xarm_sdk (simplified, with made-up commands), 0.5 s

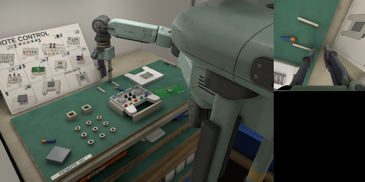R 806 57 48, 0 0 -100, 88 47 0, 28. Base. Camera -83 432 551, 72 -44 -53, -53 -85 -1
arm.set_servo_cartesian([805.7, 56.8, 47.9, 179.9, -0.2, 118.0])
arm.set_gripper_position(202)
base.move(0.0, 0.0, 0.0)

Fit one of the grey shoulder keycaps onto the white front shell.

arm.set_servo_cartesian([806.6, 54.7, 40.8, 179.8, -0.2, 118.0])
